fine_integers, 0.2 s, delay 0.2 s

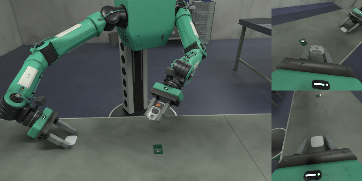R 584 -632 16, 36 68 -64, 88 -48 0, 63. L 689 -349 68, 28 -77 -58, -94 -34 0, 42. Camera 1183 -674 483, -78 41 -47, 48 88 -3
58415,-63174,1628,-21557,-12823,-10073,6254,68881,-34890,6783,19629,-13795,10153,4158

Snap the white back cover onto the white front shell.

58334,-63118,1716,-21554,-12833,-10067,4554,68871,-34857,6794,19621,-13790,10173,3135
